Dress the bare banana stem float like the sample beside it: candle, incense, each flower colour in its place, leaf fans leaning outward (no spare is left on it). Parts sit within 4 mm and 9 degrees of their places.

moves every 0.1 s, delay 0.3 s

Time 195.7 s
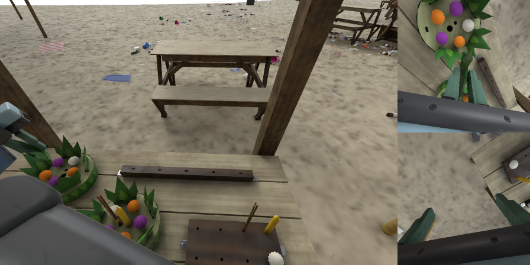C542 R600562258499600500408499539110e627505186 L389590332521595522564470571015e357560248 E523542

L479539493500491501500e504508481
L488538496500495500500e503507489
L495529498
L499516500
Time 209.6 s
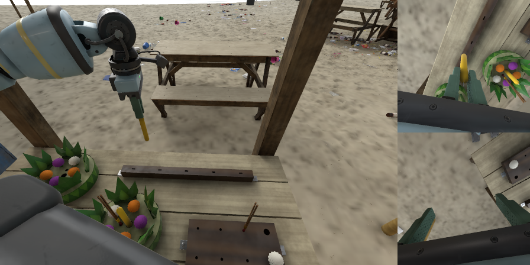C542 R600562258499600500408499539110e627506186 L450576356500600500516500401014e387535314 E523542

L448498489
L449500488
L448502487
L448505487
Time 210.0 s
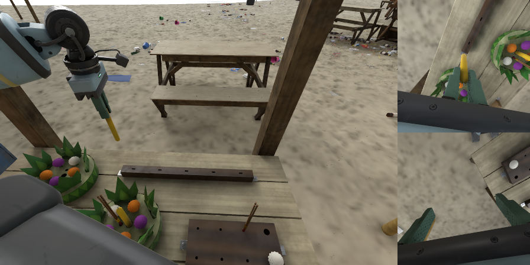C542 R600562258499600500408499539110e627506186 L430574354501600501517501401014e373540301 E523542

L449509487
L451515488
L454521489e487513469
L459530490e490514471
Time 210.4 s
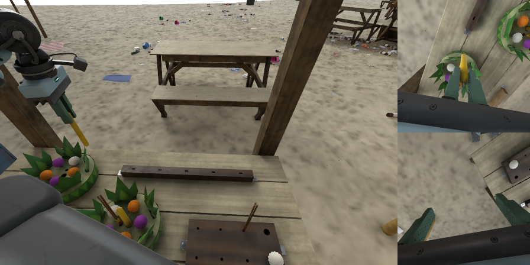C542 R600562258499600500408499539110e627506186 L407576348501600501517501401014e364545285 E523542

Re500499500 L466537492e492512474
L477538494e495507482
L487536497e496504486
L494530498
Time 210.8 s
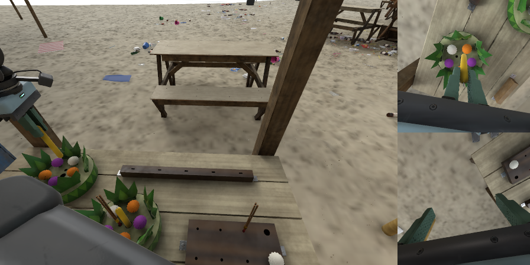C542 R599561257499600500408499538110e627505185 L387586343500600501517501401014e359550272 E523542

L498517500
L499507500
L500502500
hold
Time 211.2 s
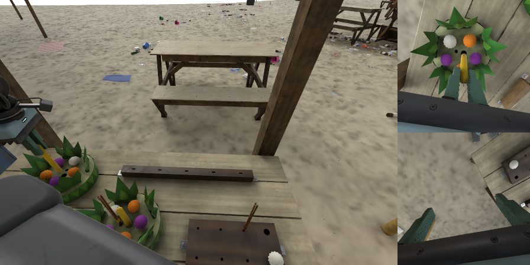C542 R600562258499600500408499539110e627506186 L383601342500600501517501401014e358552269 E523542

hold
L500502500
L499504500
L499505500500500499500
L499505500
